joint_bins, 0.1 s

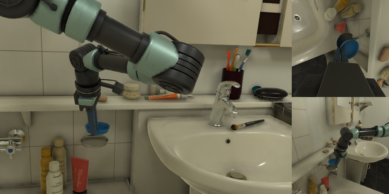R joints 101 68 -114 134 40 -78 -31, 367 -141 832, 33 -12 -94, 88 -32 35, 3. Torso joints 585. Camera -501 -88 1180, 94 -22 -27, -22 -97 5

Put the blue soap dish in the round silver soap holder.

126 127 127 127 127 128 129 0 128
